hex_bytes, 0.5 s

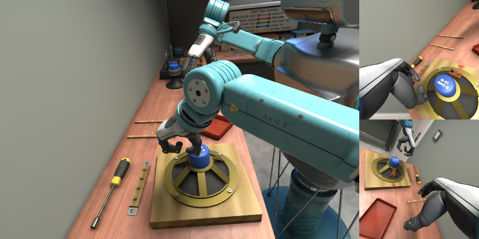R 49 247 673, 0 100 0, -77 0 -64, 81, tips 15 -1 124, 21 94 126, 4 95 126. L -21 316 349, 16 98 12, 92 -10 -38, 7, tips 18 -31 106, 18 -62 108, 7 -43 74. Base. Camera 1310, -5 53 85, 100 10 0

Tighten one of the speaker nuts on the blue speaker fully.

8008008008008008002838008008008008008008008008005D6704B727C58FF3D7EE4800800800800800800800800800800800800
